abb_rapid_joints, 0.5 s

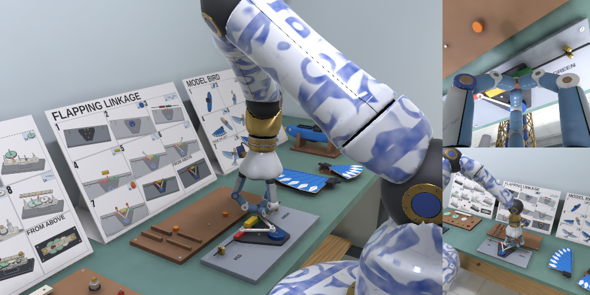R joints -21 50 -53 108 54 51 72, 484 -135 40, 0 2 -100, -67 -74 -1, 6, tips 0 -10 132, 11 6 132, -10 6 132. Torso joints 522. Base. Camera -156 478 485, 74 -59 -32, -62 -79 1
MoveAbsJ [-21.4,50.3,-53.3,108.3,53.8,51.3,72.2], vmax, fine, tool0;
g_MoveTo 6.5;
Set_thumb [0.0,-9.9,131.6];
Set_index [10.7,5.7,132.0];
Set_middle [-10.1,5.7,131.6];
Set_torso [522.4];
Set_base [0.0,0.0,0.0];

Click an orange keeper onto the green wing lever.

MoveAbsJ [-21.3,50.5,-53.1,108.2,54.0,51.1,72.0], vmax, fine, tool0;
g_MoveTo 11.8;
Set_thumb [0.0,-12.9,131.8];
Set_index [13.4,7.0,132.4];
Set_middle [-12.8,7.0,132.0];
